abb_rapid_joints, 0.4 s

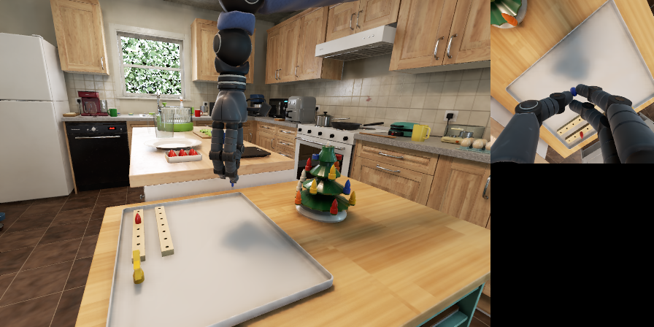R joints 112 25 -114 103 -71 18 47, 754 -63 162, -2 3 -100, -49 87 4, 0, tips 0 -10 176, 15 15 178, -15 5 176. Torso joints 663. Base. Camera 370 261 318, 69 -67 -26, -69 -72 3
MoveAbsJ [112.5,24.8,-113.6,102.8,-70.9,18.2,47.2], vmax, fine, tool0;
g_MoveTo 0.0;
Set_thumb [0.0,-10.0,176.1];
Set_index [15.2,15.0,178.5];
Set_middle [-15.2,4.9,175.7];
Set_torso [662.8];
Set_base [0.0,0.0,0.0];

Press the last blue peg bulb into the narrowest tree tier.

MoveAbsJ [118.7,33.3,-118.1,108.3,-70.6,21.0,43.0], vmax, fine, tool0;
Set_thumb [0.0,-2.1,172.3];
Set_index [15.2,3.3,173.7];
Set_middle [-15.2,3.6,175.2];
